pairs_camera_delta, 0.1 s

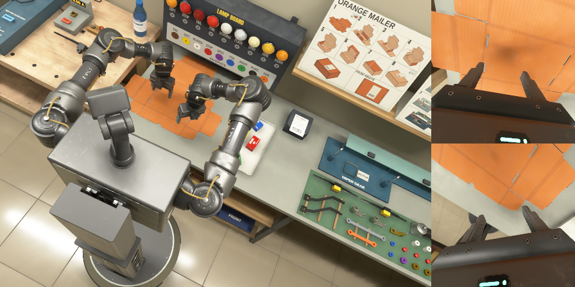R -130 -113 1441, -28 39 88, 90 -22 38, 80. L -267 -257 1557, -18 45 88, 89 45 -4, 80. Base. Camera 1369, 18 -45 -88

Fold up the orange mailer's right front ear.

R: position x=+6 y=+17 z=+37 rotation rx=-7.5 ry=+11.3 rz=+21.8 | L: position x=-1 y=+3 z=+6 | base forward=+0 left=+0 turn_left=+0.0
